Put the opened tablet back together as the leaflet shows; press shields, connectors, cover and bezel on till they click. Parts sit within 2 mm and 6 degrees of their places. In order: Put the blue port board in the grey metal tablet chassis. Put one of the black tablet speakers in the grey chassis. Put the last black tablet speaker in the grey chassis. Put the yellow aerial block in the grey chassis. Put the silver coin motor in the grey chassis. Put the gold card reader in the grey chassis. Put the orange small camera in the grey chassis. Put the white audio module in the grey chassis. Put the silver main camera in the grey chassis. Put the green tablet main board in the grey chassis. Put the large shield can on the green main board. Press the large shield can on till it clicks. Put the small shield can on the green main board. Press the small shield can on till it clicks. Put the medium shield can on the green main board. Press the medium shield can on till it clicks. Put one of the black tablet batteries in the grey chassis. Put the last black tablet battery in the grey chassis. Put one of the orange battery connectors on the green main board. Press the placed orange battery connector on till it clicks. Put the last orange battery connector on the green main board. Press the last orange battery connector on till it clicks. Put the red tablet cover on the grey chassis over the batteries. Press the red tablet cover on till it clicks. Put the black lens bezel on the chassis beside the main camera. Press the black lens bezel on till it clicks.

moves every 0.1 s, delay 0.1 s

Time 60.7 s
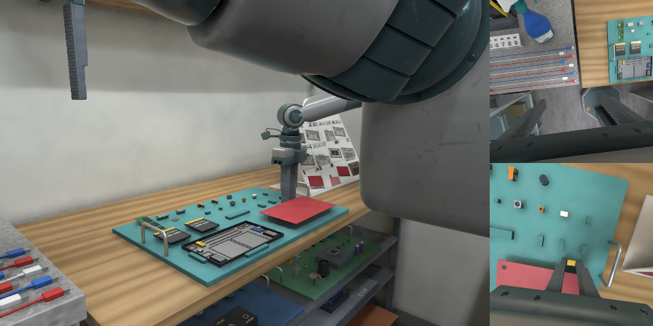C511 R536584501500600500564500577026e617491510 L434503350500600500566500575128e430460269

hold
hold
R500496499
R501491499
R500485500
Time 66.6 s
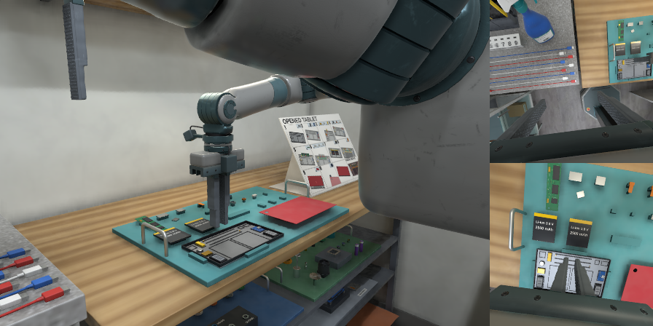C511 R488576442500600499567500574016e553492498 L434503350500600500566500575128e430460269

R518498578501501501500
R518499579e548494519
R518501579
R518502579
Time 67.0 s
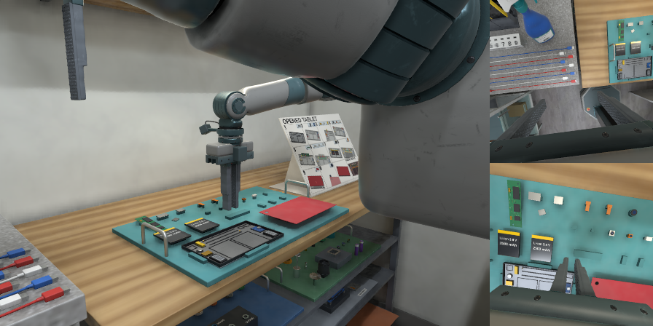C511 R493576465500600500568501573016e567491505 L434503350500600500566500575128e430460269

R519505578
R518507575
R515509560
R510509542
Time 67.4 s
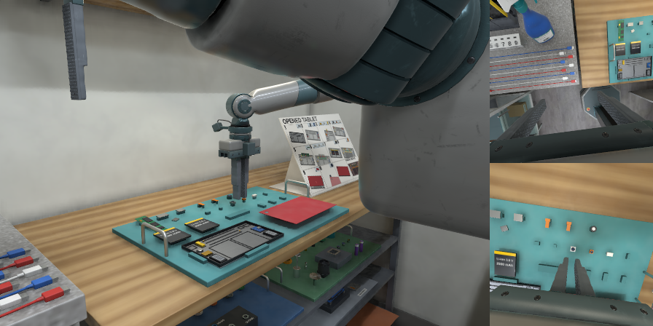C511 R499577492500600499568501573016e581491508 L434503350500600500566500575128e430460269

R505509522e501503500
R503508509
R502506502
R501505500
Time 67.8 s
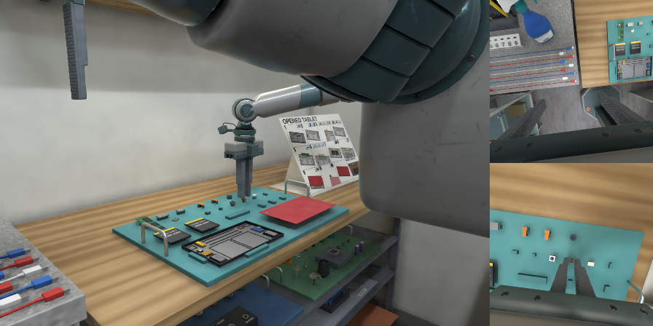C511 R501580503500600500568501573016e584492509 L434503350500600500566500575128e430460269

hold
hold
hold
R501499499
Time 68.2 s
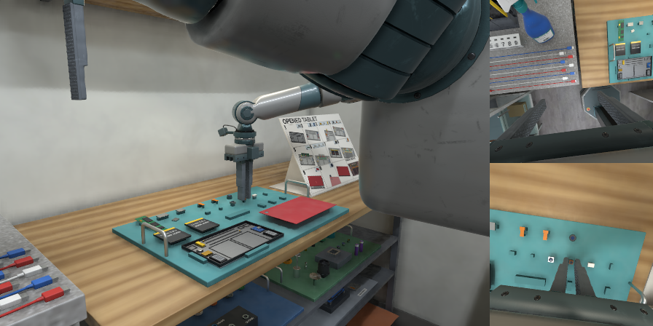C511 R501582503499600500568500573016e584493509 L434503350500600500566500575128e430460269

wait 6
R501499500500500500493
hold
hold
hold
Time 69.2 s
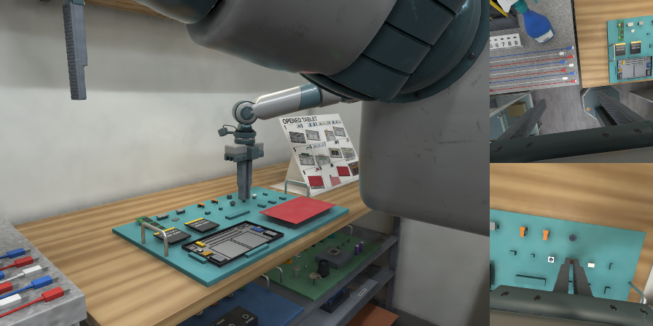C511 R501582503500600500568500573010e584493509 L434503350500600500566500575128e430460269

R501498499
R501495499
R501491495
R501486488
R500485473
R500487455
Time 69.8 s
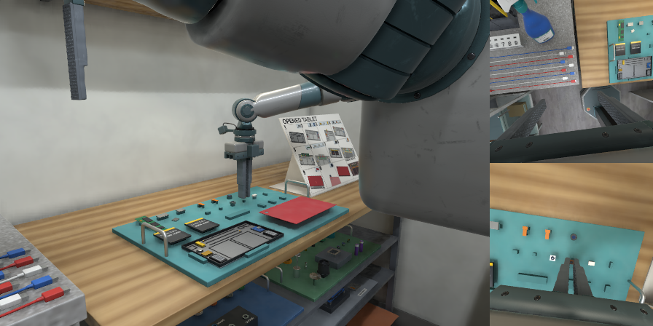C511 R501579501499600500568500573010e584491509 L434503350500600500566500575128e430460269

R499491441
R499495434e480497496
R498498432
R499501431
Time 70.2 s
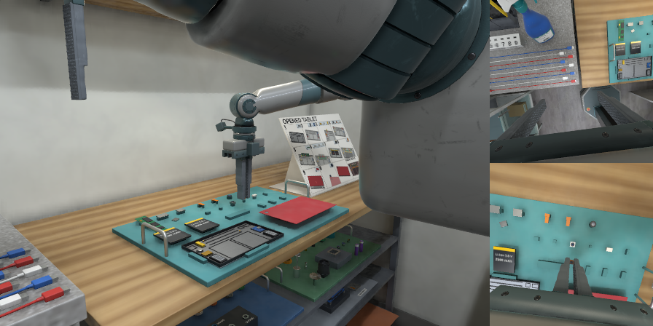C511 R500576485499600501568500573010e581491508 L434503350500600500566500575128e430460269

R499503431
R500506431499500499500
R500507440
R500509455
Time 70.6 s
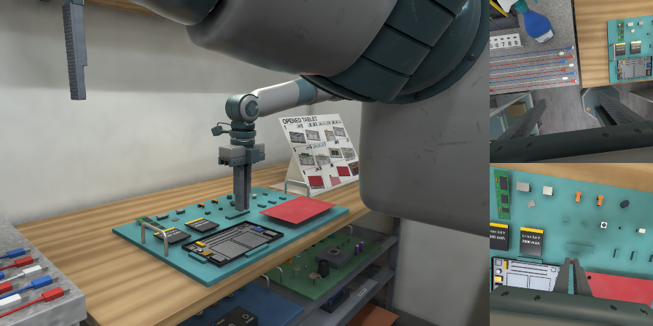C511 R500578458500600501568500573010e567493504 L434503350500600500566500575128e430460269

R500509472
R501509487
R501508496
R501507499
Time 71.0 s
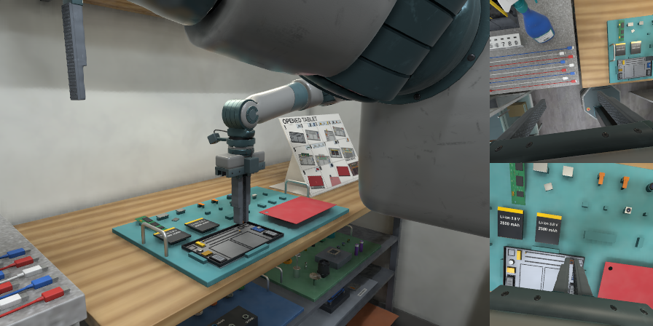C511 R499581449500600500568500573010e563495503 L434503350500600500566500575128e430460269

hold
hold
R501500500
hold
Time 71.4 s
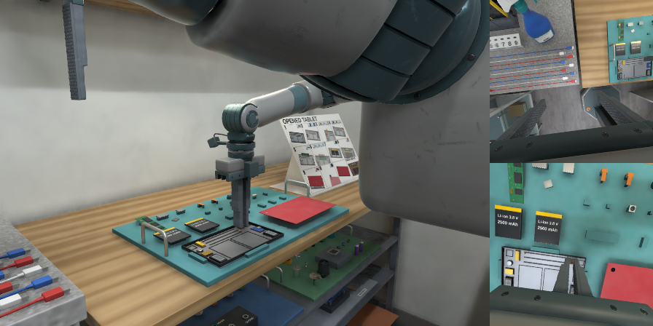C511 R499583449500600500568500573010e563497502 L434503350500600500566500575128e430460269

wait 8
R502499500500500501500
hold
hold
hold
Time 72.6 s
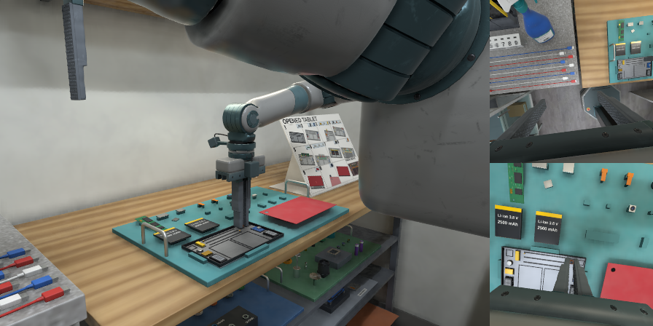C511 R499583449500600500568500573010e563497503 L434503350500600500566500575128e430460269

R501499500500500500503
hold
hold
hold
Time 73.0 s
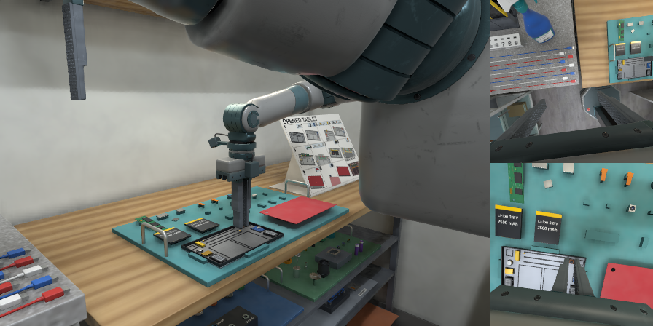C511 R499583449500600500568500573013e563497502 L434503350500600500566500575128e430460269

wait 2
R501496500
R502493502500501500500
R503489512500508500500
R506488526500518500503e517490507
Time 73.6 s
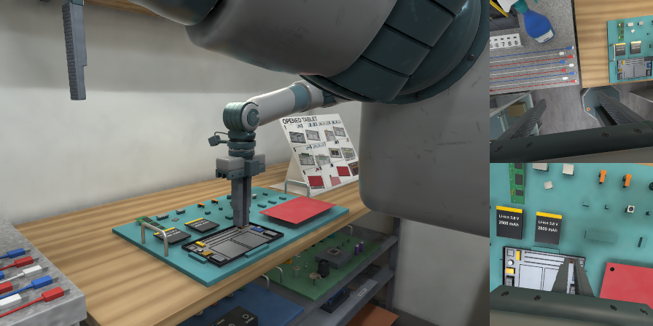C511 R499581449500600500569500573013e563496503 L434503350500600500566500575128e430460269

R508488547500533500500
R511490563500544500500
R513492574500552500500
R514495577500554500500
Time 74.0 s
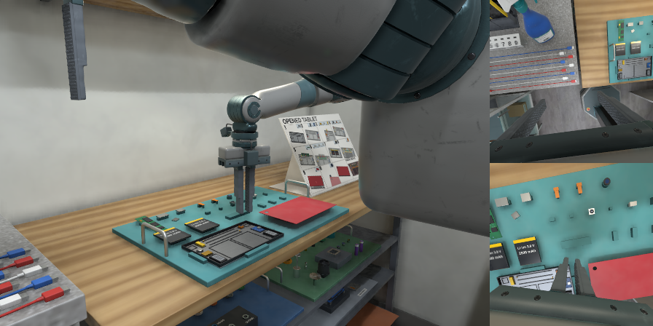C511 R502578465500600500591500541016e572493506 L434503350500600500566500575128e430460269

R514497578500555500500
R514499578501555500500e533499506
R514502578501555500500e526500504
R513504575501553500500e521500503
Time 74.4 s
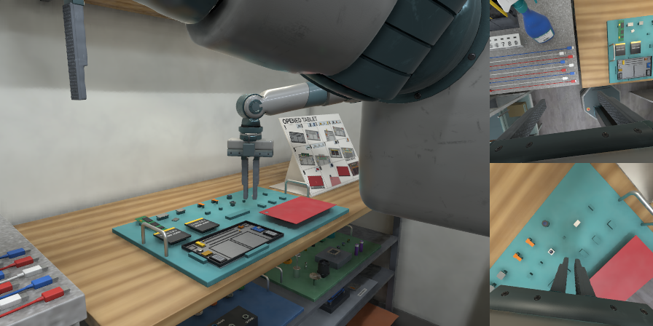C511 R506577492500600499597500477016e587493509 L434503350500600500566500575128e430460269

R510507560501542500500
R508508542501529500500
R504507522501516500500
R503506509
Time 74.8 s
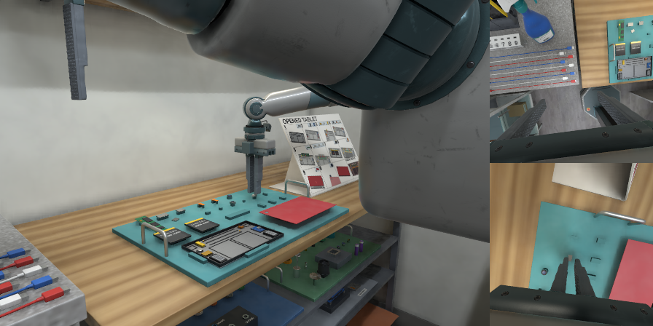C511 R509580511500600499576499435016e592494510 L434503350500600500566500575128e430461269

R501505502
R501504500
hold
hold
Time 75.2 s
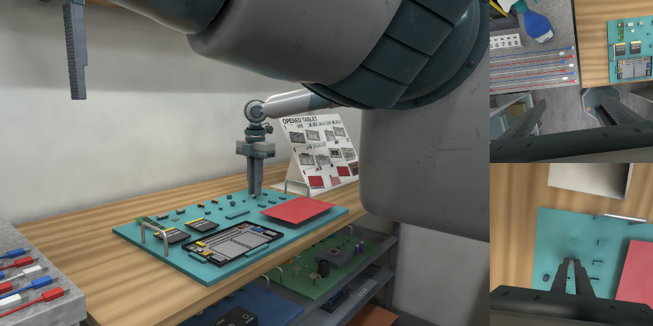C511 R510582513500600500573500432016e593495510 L434503350500600500566500575128e430460269

R500500499
hold
hold
hold
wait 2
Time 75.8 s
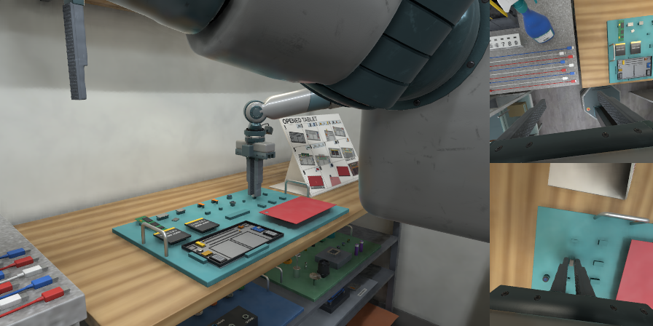C511 R509582513500600500573500432016e593495510 L434503350500600500566500575128e430460269

R501499499
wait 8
R501499499500500500494
hold
hold
R500499500500500501497
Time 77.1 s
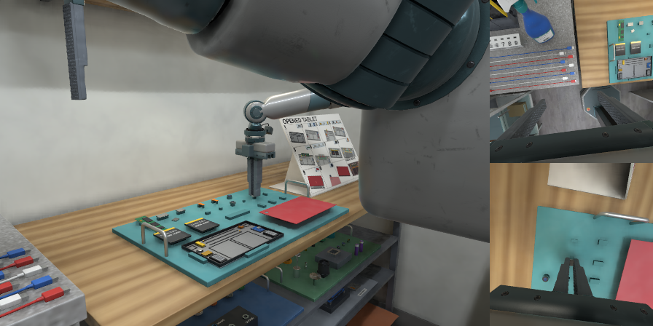C511 R509582513500600500573500432010e593495510 L434503350500600500566500575128e430460269

hold
R501499500
R501498499
R501496499
R500492493
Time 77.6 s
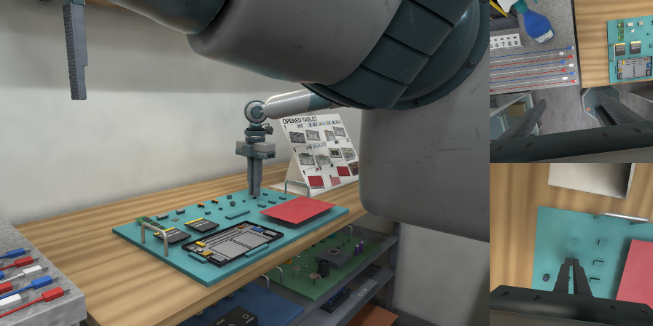C511 R509582513499600500573501432009e593495510 L434503350500600500566500575128e430460269

R499488483
R497486466
R495486448
R494488435
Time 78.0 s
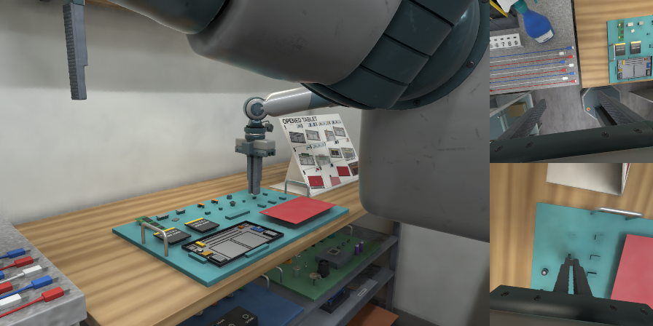C511 R509579508499600500573501432009e593494510 L434503350500600500566500575128e430460269

R493490428e476496497
R493492425
R494495425
R494500426
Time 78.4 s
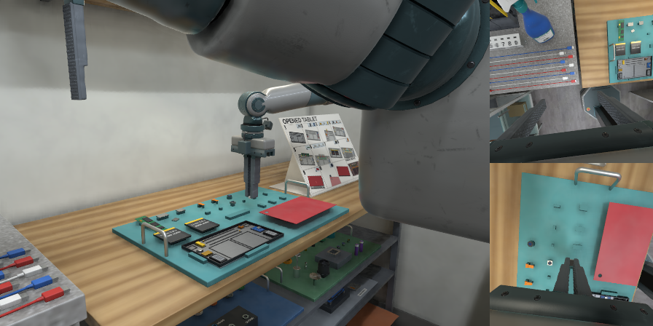C511 R506575485499600501573501432009e587493509 L434503350500600500566500575128e430461269

R494507427
R494512436
R496514452
R498513472
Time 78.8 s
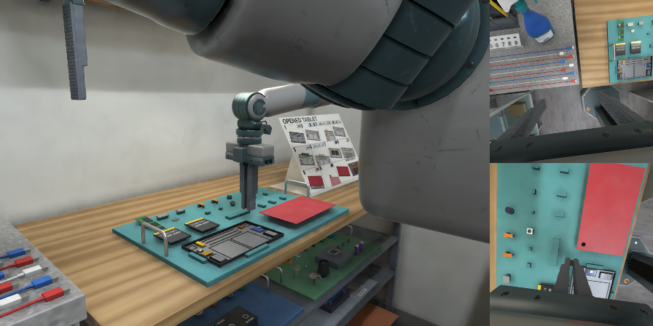C511 R503577458499600501573501432009e571497506 L434503350500600500566500575128e430461269

R500511487
R502509496e496503498
R502506499
R501503500
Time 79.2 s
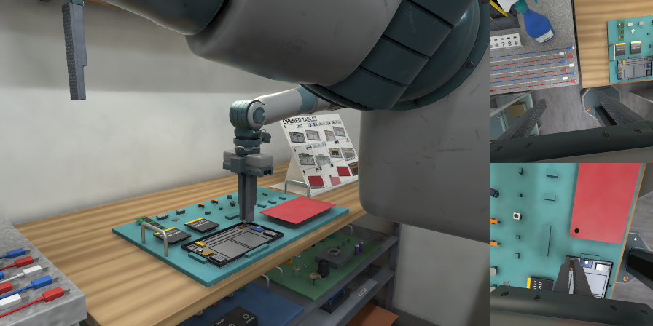C511 R503581453500600500573501432009e569499505 L434503350500600500566500575128e430461269

hold
hold
R501500500
hold
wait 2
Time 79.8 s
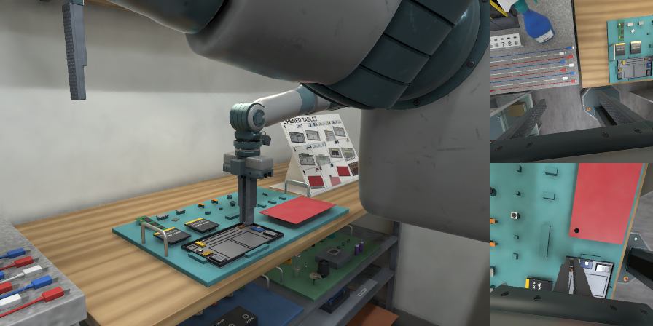C511 R503582453499600500573500432009e569499505 L434503350500600500566500575128e430460269

hold
hold
hold
hold
hold
R501498500
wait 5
R502500500
hold
hold
hold
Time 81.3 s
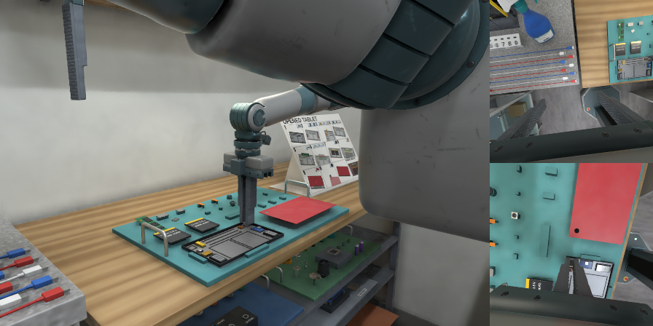C511 R503582453499600500573501432009e569498505 L434503350500600500566500575128e430460269

R501499500500500499503
hold
hold
hold
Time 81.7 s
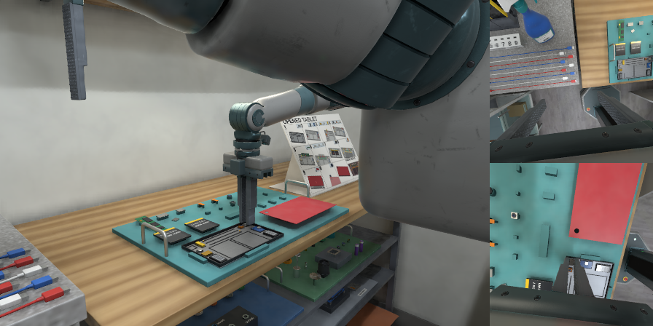C511 R503582453500600500573500432012e569498505 L434503350500600500566500575128e430460269

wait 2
R501497500
R501495500
R502494497
R502495495
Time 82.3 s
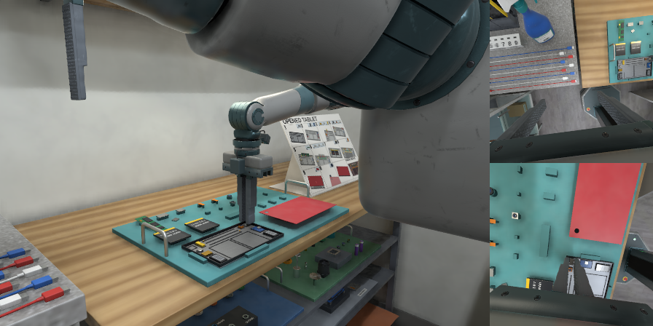C511 R503581453500600500573500432012e568498504 L434503350500600500566500575128e430460269

R502497495
hold
hold
R502499500500500500488
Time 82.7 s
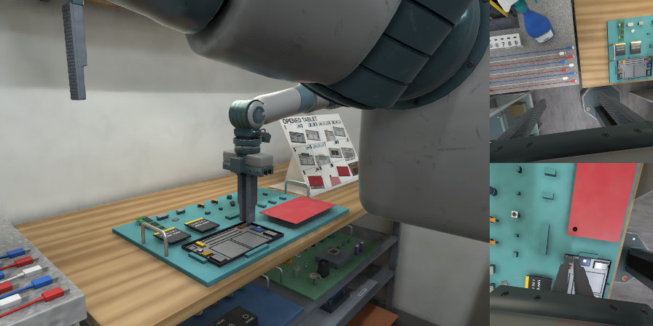C511 R503580452500600500573500432012e568498504 L434503350500600500566500575128e430460269

hold
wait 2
R501500500
R501503500
R501507500
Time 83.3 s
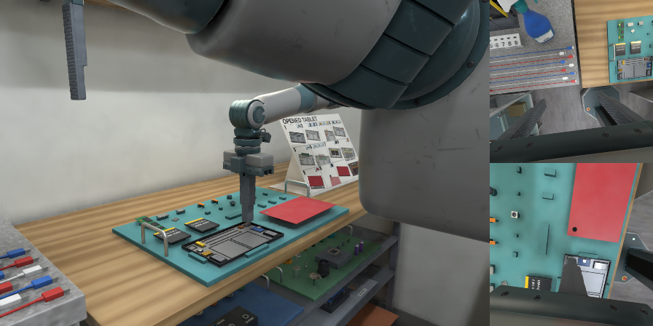C511 R503580452501600500573500432000e568498504 L434503350500600500566500575128e430460269

hold
R500504500
R499501502
R499501502
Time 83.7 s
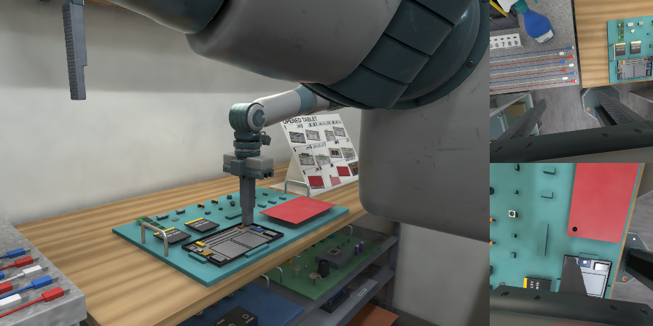C511 R503582452501600500573500432000e568499504 L434503350500600500566500575128e430460269

hold
R500499502
R500491501
R501486501
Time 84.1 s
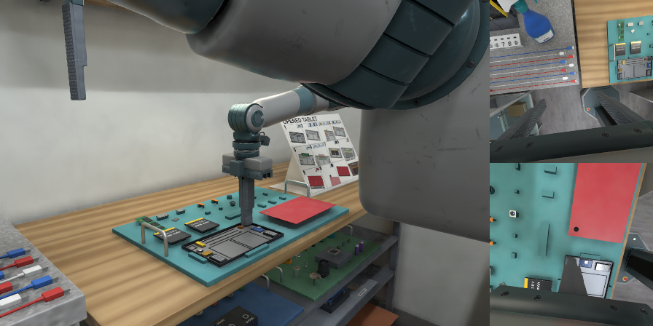C511 R503583452501600500573500432000e568499504 L434503350500600500566500575128e430460269

R501486500
hold
hold
hold
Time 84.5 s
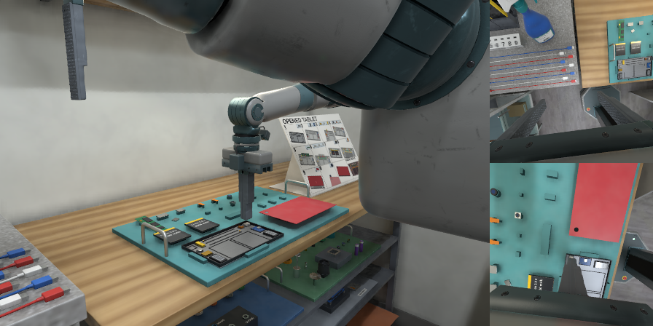C511 R503579452500600500573500432000e568497504 L434503350500600500566500575128e430460269

hold
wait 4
R499496510500501501520 Le499495500
R496493522
R492492539
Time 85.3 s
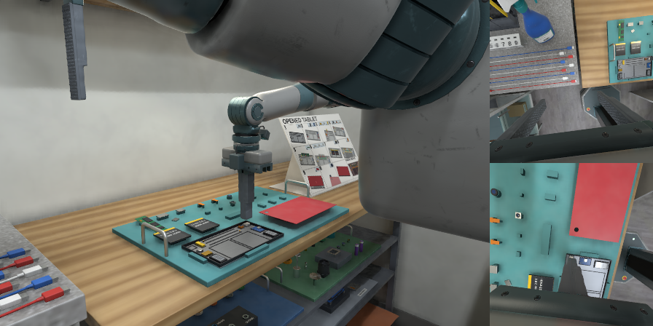C511 R502578454500600500573500432021e569495505 L434503350500600500566500575128e430459269

R489495552
R486497562
R485500565
R485503565
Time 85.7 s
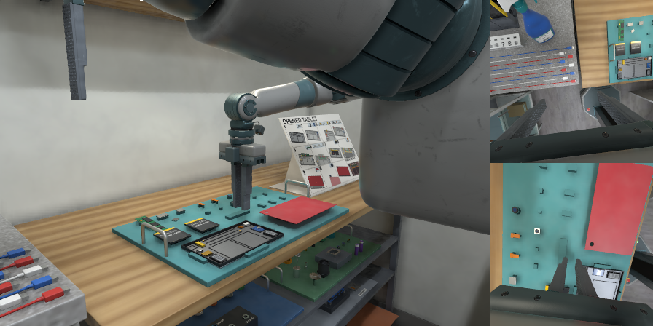C511 R499577469500600500573500432020e573494506 L434503350500600500566500575128e430459269

R486505562e503499501
R489507550
R493508535
R496507518
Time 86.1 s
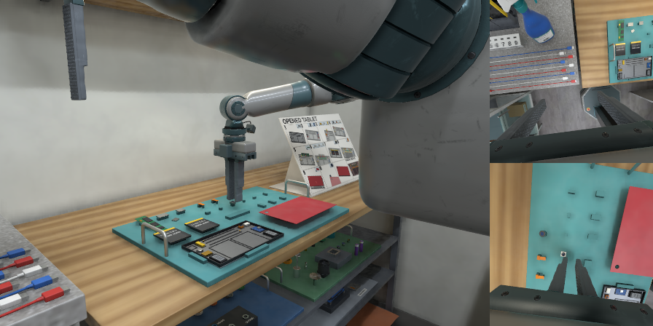C511 R494579490500600499573499431020e575494507 L434503350500600500566500575128e430460269

R499507507
R500506502
R501505500
hold
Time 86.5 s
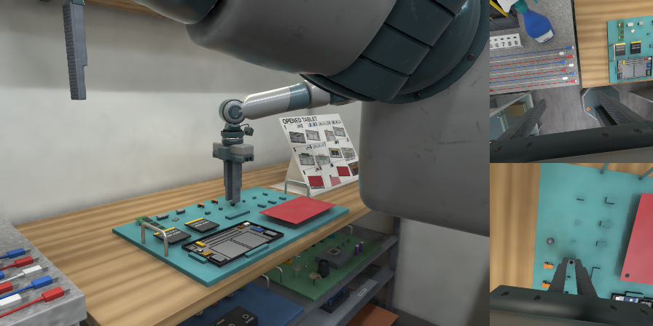C511 R492581494500600500573500431020e575495507 L434503350500600500566500575128e430460269

hold
hold
hold
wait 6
R501499500499500500492
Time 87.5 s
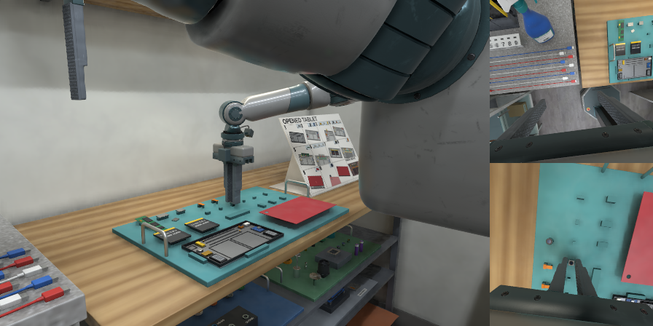C511 R492582494500600500573500431020e575496507 L434503350500600500566500575128e430460269

hold
hold
hold
R501498500
R501496500
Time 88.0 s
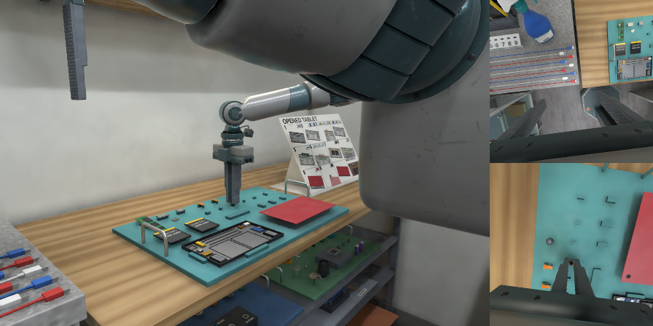C511 R492582494500600499573500431014e575496507 L434503350500600500566500575128e430460269

R499492493
R497488482
R492487465
R487487447
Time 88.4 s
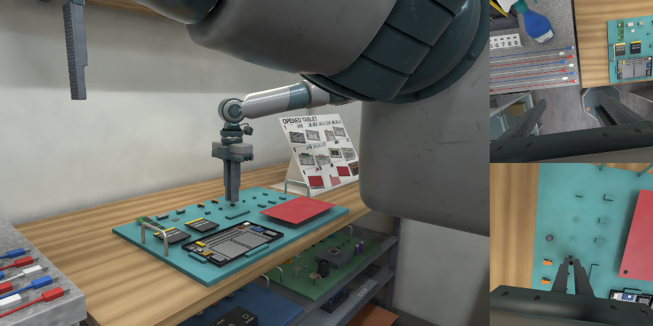C511 R491579491500600499573500431014e574495507 L434503350500600500566500575128e430460269

R483489433e464496488
R481491426
R481493424
R482496424
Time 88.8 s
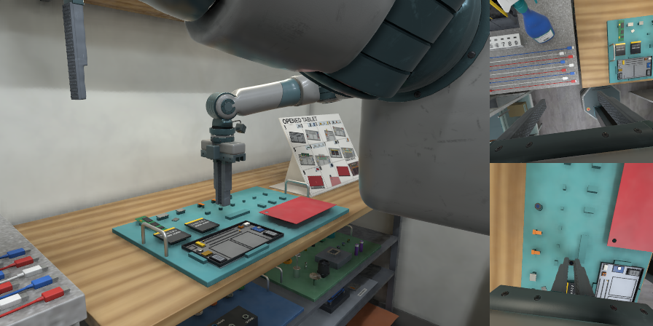C511 R485576469500600500573500431014e564493503 L434503350500600500566500575128e430459269

R482499424
R482501424500499500500e450506471
R481503424e447505466
R482505424
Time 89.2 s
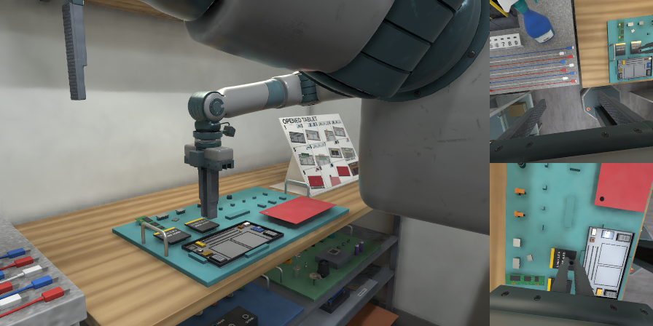C511 R479576443500600500573500432014e548495495 L434503350500600500566500575128e430459269

R484508434
R489510451
R494511472
R498510488
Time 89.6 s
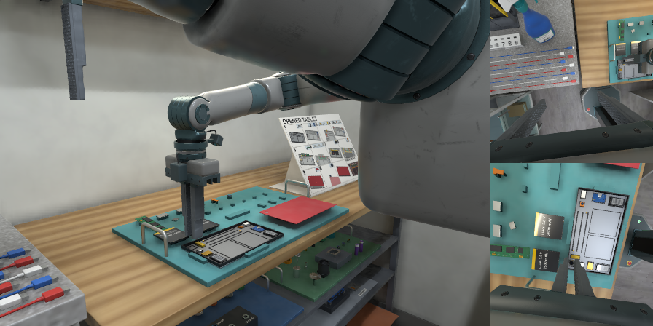C511 R473579422500600500573500432014e532498483 L434503350500600500566500575128e430459269

R500507496
R501505499
R501503499
R501502500
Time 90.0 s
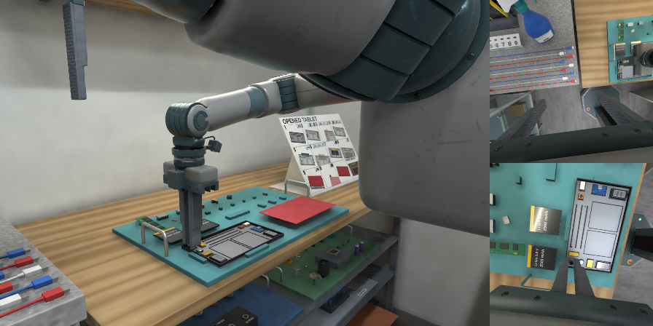C511 R473582420500600500573500432014e530500481 L434503350500600500566500575128e430459269

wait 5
R502499500
hold
hold
hold
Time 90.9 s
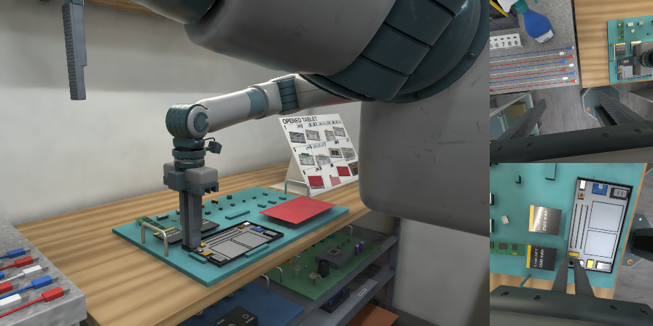C511 R473582420500600500573500432014e531501481 L434503350500600500566500575128e430459269

hold
hold
hold
R501499501500500500503
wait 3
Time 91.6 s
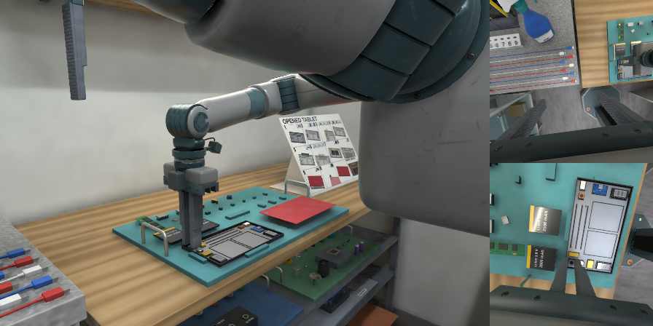C511 R473582420500600500573500432017e531501481 L434503350500600500566500575128e430459269

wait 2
R502492500
R500486501
R494483507500500501500
R486486516501500502540
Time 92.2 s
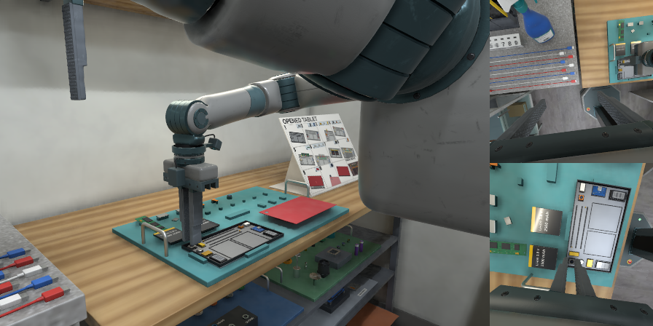C511 R473580421500600500573500432017e531499481 L434503350500600500566500575128e430459269

R474489530502500502540
R464492542502499503540
R457495548503499504533e497493498
R455498551503499504500e494495495
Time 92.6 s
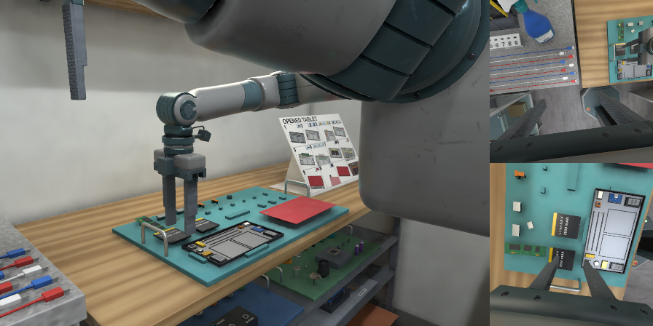C511 R463576431498600501574503432075e531497482 L434503350500600500566500575128e430459269

R455500551503499504500e491496492
R457503549503499504500
R465505540503499504500
R476507527
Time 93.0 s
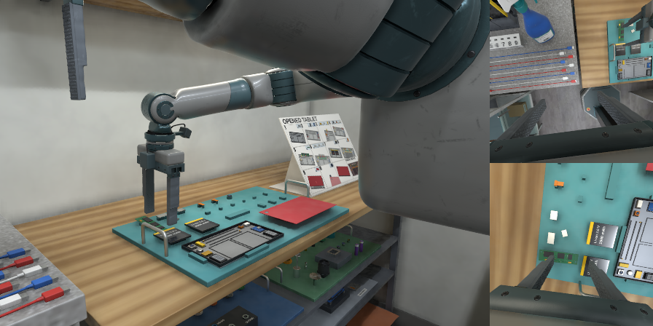C511 R448577448494600504574507433085e529495480 L434503350500600500566500575128e430459269

R487507515
R495506506501500502500
R500504502
R501502500
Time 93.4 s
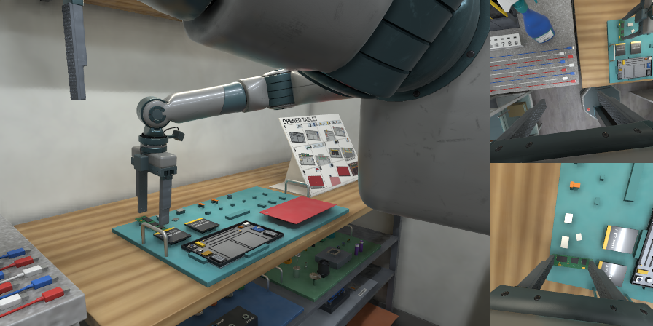C511 R443580453492600506574510434085e527497478 L434503350500600500566500575128e430459269

R501501500
hold
hold
hold
R502499500
